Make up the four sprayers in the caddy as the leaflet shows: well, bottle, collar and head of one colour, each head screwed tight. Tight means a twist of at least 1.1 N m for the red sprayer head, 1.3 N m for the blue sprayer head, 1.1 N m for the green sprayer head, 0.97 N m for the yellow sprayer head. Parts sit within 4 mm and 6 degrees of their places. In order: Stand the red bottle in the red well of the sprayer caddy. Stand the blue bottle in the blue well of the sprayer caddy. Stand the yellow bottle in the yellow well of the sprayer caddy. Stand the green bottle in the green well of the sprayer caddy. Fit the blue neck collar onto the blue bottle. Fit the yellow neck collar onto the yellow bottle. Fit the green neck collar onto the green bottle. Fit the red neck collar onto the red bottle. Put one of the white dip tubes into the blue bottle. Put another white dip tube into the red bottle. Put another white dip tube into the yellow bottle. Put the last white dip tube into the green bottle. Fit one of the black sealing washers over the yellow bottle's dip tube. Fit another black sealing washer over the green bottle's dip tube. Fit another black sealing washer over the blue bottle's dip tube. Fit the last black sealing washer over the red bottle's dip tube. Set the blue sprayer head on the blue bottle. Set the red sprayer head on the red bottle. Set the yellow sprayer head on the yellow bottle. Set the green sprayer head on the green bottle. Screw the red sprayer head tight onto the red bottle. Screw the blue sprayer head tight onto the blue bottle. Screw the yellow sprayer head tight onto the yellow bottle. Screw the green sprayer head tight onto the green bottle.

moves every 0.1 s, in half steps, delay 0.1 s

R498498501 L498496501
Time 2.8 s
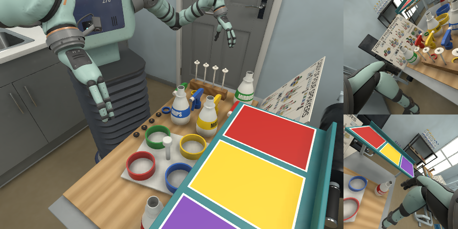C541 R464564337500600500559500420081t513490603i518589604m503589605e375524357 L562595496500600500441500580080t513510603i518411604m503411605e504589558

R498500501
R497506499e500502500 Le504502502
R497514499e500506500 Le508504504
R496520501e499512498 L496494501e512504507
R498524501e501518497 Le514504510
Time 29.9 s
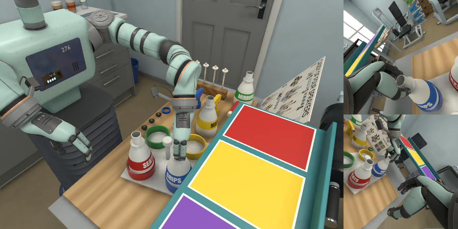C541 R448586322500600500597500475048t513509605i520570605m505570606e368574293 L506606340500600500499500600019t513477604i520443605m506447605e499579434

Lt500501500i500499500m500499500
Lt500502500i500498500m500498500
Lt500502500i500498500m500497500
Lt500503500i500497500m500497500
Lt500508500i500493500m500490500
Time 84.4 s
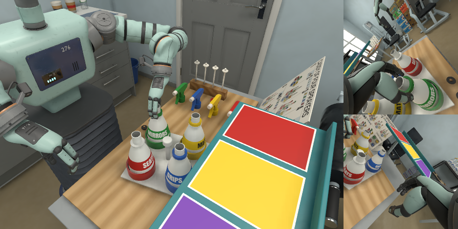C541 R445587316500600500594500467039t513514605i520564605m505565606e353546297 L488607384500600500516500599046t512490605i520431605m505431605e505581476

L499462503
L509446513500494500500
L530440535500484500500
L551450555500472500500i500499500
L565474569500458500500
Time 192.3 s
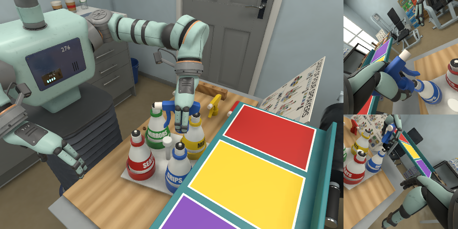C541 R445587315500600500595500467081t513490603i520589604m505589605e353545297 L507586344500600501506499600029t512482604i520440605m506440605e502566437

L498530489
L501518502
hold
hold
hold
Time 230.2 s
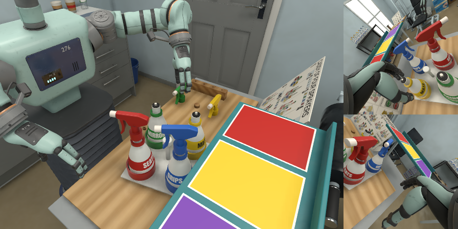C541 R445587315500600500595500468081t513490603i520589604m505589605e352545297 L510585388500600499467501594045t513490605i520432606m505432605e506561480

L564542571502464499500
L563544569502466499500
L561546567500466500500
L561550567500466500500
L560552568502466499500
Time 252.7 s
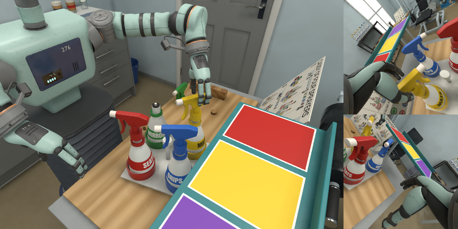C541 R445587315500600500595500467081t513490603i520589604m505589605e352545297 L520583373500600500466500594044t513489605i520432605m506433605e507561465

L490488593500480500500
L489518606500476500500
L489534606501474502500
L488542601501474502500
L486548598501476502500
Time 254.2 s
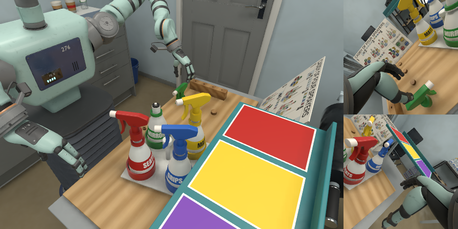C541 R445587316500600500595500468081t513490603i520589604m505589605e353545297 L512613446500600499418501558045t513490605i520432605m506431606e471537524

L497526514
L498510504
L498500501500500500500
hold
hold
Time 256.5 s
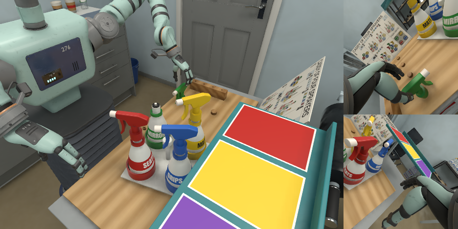C541 R445587316500600500595500467081t513490603i520589604m505589605e353545297 L511620449500600500417500556045t513490605i520432605m506431606e472538524

L497518502
L497536502
L498552501
L498560501
L498560501
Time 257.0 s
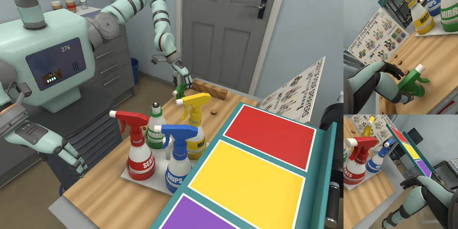C541 R445587316500600500595500467081t513490603i520589604m505589605e353545297 L511628449500600500417499556045t513490605i520432605m506431606e476544523

L497550499
L497536499
L498518501
L498504501
hold
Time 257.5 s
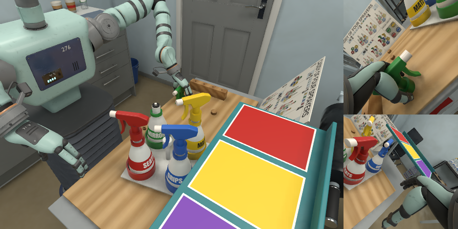C541 R445587316500600500595500467081t513490603i520589604m505589605e353545297 L511641449500600500417500556045t513490605i520432605m506431606e481554522

Lt500497500i500503500m500503500
Lt500495500i500505500m500506500
Lt500495500
Lt500495500i500505500m500506500
Lt500496500i500505500m500506500
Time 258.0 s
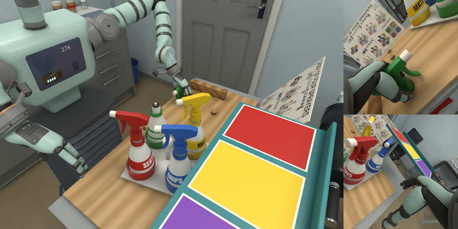C541 R445587316500600500595500467081t513490603i520589604m505589605e353545297 L511641449500600500417500556037t513486605i520436605m506436606e481554522

Lt500496500i500505500m500506500
Lt500501500i499505500m500501500
Lt500496499i499501500m500502499
Lt500490498i499502499m500504498
Lt501486498i499504499m500506498
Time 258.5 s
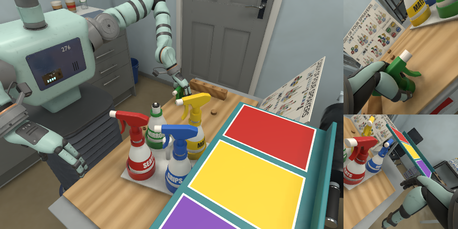C541 R445587316500600500595500467081t513490603i520589604m505589605e353545297 L511641449500600500417500556032t513485605i520441606m506440606e481554522

Lt501490498i500504499m500504498
Lt501490498i500505499m500505498
hold
Lt500489498i499505499m500506499
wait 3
Lt501488498
Li499506499
hold
Lm499506498
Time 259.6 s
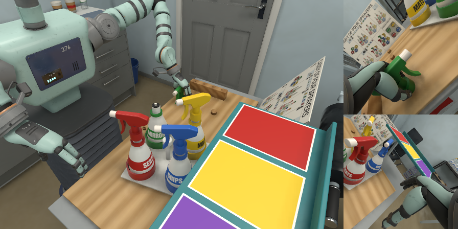C541 R445587316500600500595500467081t513490603i520589604m505589605e353545297 L511641449500600500417500556029t513483604i520440605m506441606e481554522

L498496501t501487497
L498488501
L497474499m500506498
L494452494t501486497
L491430487500502500500
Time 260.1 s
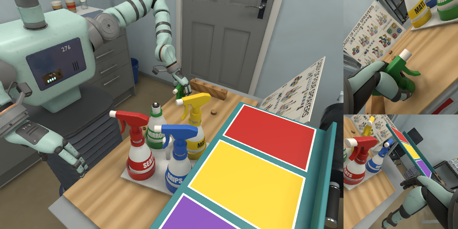C541 R445587316500600500595500467081t513490603i520589604m505589605e353545297 L511637449500600500417500556029t513483604i520440605m505441605e480552522

L486420464500512500500
L477420441500522500500
L473424427500530500500
L472430422498532501500
L471434421498532501500
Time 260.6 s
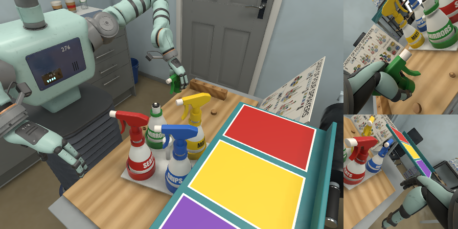C541 R445587316500600500595500467081t513490603i520589604m505589605e353545297 L506617435500600501429500570029t513483604i520440605m505441605e479547521

L470434419500534500500
L469436420500534500500e554528447
L467440418498534501500e553520436
L467442414498536501500
L469444413498536501500
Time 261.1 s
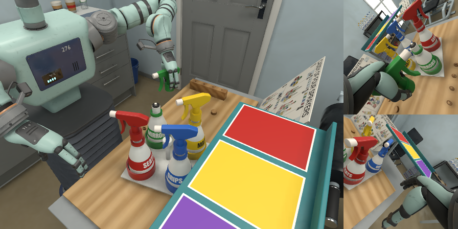C541 R445587316500600500595500467081t513490603i520589604m505589605e353545297 L498600412500600501455499589029t513483604i520440605m505441605e493554509

L467448411497536499500
L466456412497536499500
L467468418500534500500t500486497i499507499
L472484430500528500500
L483506456497516499500
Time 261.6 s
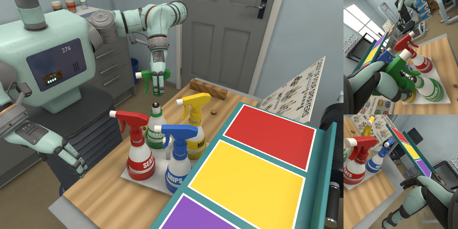C541 R445587315500600500595500467081t513490603i520589604m505589605e353545297 L489589388500600501488499599029t513483604i520441605m505441605e505558483

L492520481
L496514498
hold
hold
hold
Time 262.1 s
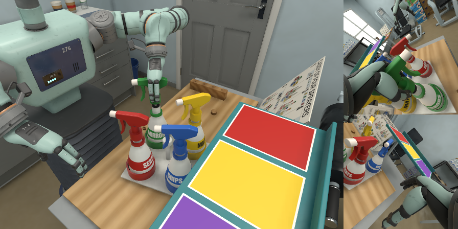C541 R445587316500600500595500467081t513490603i520589604m505589605e352545297 L488592383500600500492500600029t512483604i520441606m505441605e507561476

hold
hold
hold
hold
hold
L499498503
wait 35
L498502504
L498508504
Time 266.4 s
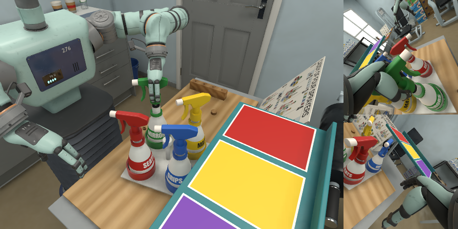C541 R445587315500600500595500467081t513490603i520589604m505589605e353545297 L488592384500600500492500600029t512483604i520441606m505441605e507561477

L498512501
L498514501
hold
hold
L498498501
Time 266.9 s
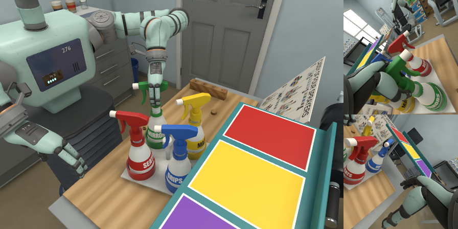C541 R445587316500600500595500467081t513490603i520589604m505589605e353546297 L488595384500600500492500600029t512483604i520441606m505441605e507563477

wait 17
L498500504
L498502504i499508498m500505499
L498504501
L498508501
L498510501
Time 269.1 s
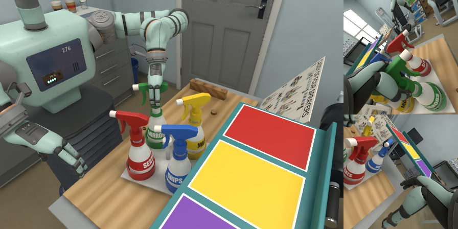C541 R445587316500600500595500467081t513490603i520589604m505589605e353545297 L488597384500600500492500600029t512483604i520441605m505441606e507563477

L499508503
L498508504
L497506502
L498504501
L498502501
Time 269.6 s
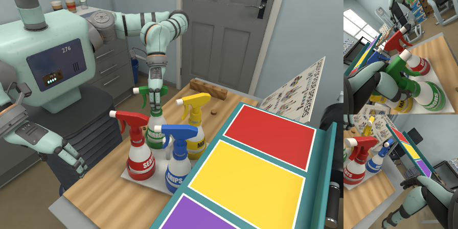C541 R445587316500600500595500467081t513490603i520589604m505589605e353545297 L488600384500600500492500600029t512483604i520441605m505441606e507565477

L498502501
hold
hold
hold
hold
hold
hold
hold
hold
hold
hold
hold
hold
hold
Lt502487497i499507498
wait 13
L498498501
hold
hold
hold
L498498501
hold
hold
hold
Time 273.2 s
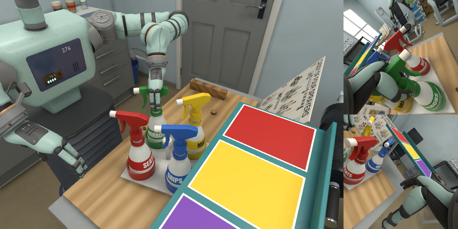C541 R445587316500600500595500467081t513490603i520589604m505589605e353546297 L488600383500600500492500600030t512484604i520441605m505442606e507566477

Lt501490499i499505499m500503499
Lt500497500i500501500m500501500
Lt500501500i500499500m500499500
Lt500501500i500498500m500498500
Lt500502500i500498500m500498500
Lt500502500i500497500m500497500
Lt500506500i500494500m500492500
Li500494500
Lt501503500i500495500
Lt501500500
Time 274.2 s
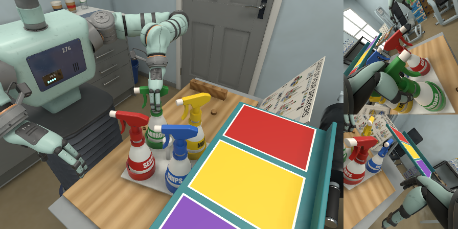C541 R445587315500600500595500467081t513490603i520589604m505589605e353545297 L488600383500600500492500600044t512490605i520434605m505433606e507566477

L499492503
L499480503
L498464504
L497442502
L498426501
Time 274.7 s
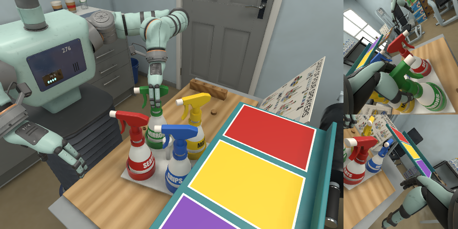C541 R445587316500600500595500467081t513490603i520589604m505589605e353545297 L488594384500600500492500600045t513490605i520432605m505432606e507563477

L498426501
L498432501
L499446503
L499460503
L499478503
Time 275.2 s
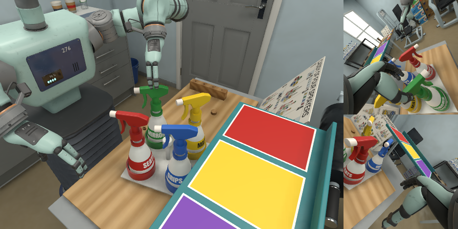C541 R445587315500600500595500467081t513490603i520589604m505589605e353545297 L488577384500600500492500600045t513490605i520432605m505432606e506553476

L498492501
hold
hold
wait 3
B500497500
B500487500
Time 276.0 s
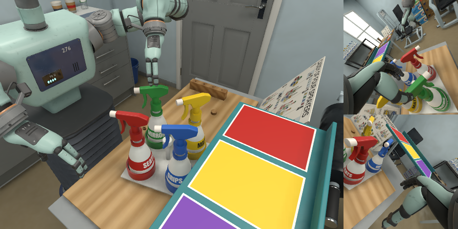C541 R445587315500600500595500467081t513490603i520589604m505589605e353545297 L488576384500600500492500600045t513490605i520432605m505432606e506551475

B500472500
B500458501
B499451501
B499451500
B500458500
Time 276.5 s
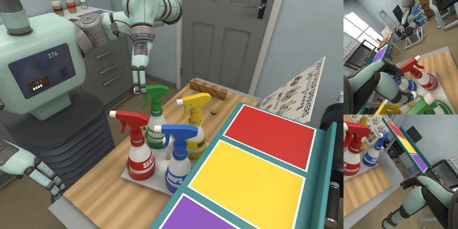C541 R435587302500600500595500468081t513490603i520589604m505589605e342546283 L478576370500600500492500600045t513490605i520432605m505432606e496551461

B500472500
L512500518 B500488500
hold
hold
hold
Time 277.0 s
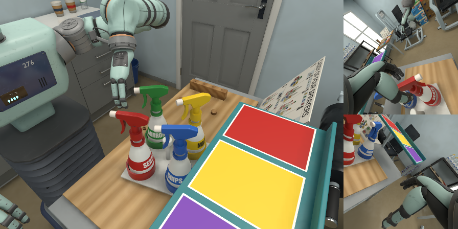C541 R428587291500600500595500468081t513490603i520589604m505589605e337545272 L471576359500600500491500600045t513490605i520432605m505432606e488551452

hold
hold
hold
hold
hold
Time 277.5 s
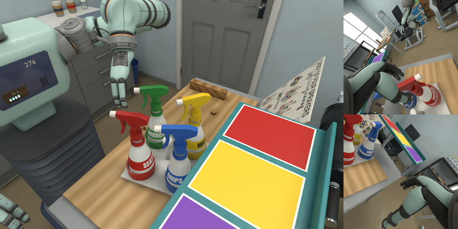C541 R428587290500600501595500468081t513490603i520589604m505589605e336546272 L470576359500600500492500600045t513490605i520432605m505432606e489551451

hold
hold
hold
hold
hold
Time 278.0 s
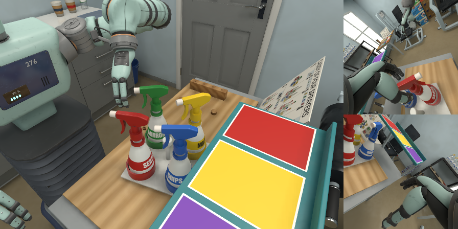C541 R428587291500600500595500468081t513490603i520589604m505589605e336545272 L471576359500600500492500600045t513490605i520432605m505432606e489551451

hold
hold
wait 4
R510512515511502495500 L501500497500458500500i500499500
R523528531524504486500 L504502492500418500500t500505500i500495500m501495500
R533542543536508481500 L506500491500406500500
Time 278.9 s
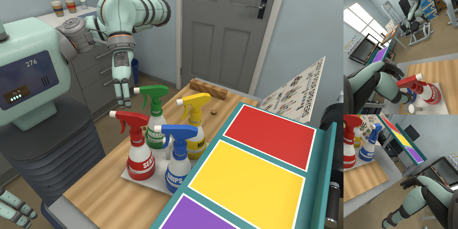C541 R430589294503600507594500467081t513490603i520589604m505589605e336546272 L471576359500600500470499595045t513490605i520432605m505432606e488549451

R541554554545510477500 L503500491500402500500t500504500
R547562560552510473500 L505500489499402498500
R551566562552510470500 L506500491501402497500
R549566563552510473500 L506500491501402497500
R546564566552510473500 L506500491501402497500
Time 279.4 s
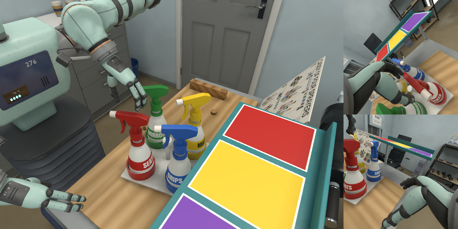C541 R444605310526584547590496457081t513490603i520589604m505589605e343560269 L473578356499600500406499534054t513494605i520428605m506427606e482530435

R547564567553512472500 L504500492501402497500
R549564571553510472500 L504502492501404497500e408424412
R553558573551510471500 L506502494502404499500e385424410
R553552576549512472500 L506496494501408497500e382446413
R553546580541512478500 L505492497498444497500e425476442
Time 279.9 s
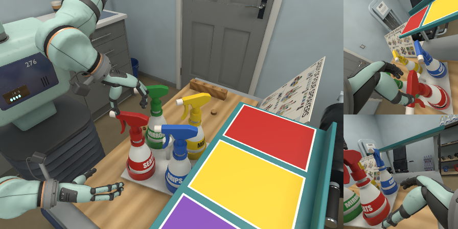C541 R459621329548544576585498447081t513490603i520589604m505589605e351598275 L475579353499600501416499445054t513494605i520427605m506427606e460509412

R555540583531510485500 L503494501498482497500
R554532582516506492500
R549524573
R535518556
R523512538
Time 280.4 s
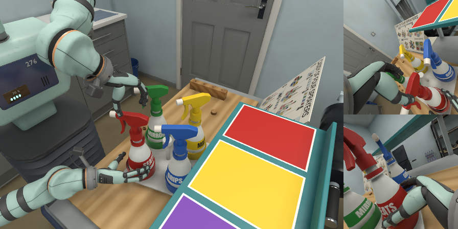C541 R473630350555524580582500443081t513490603i520589604m505589605e361627299 L476579353500600500427500432054t513494605i520427605m506427606e450506405

R511504519 L496496501
hold
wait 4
R499498503
hold
hold
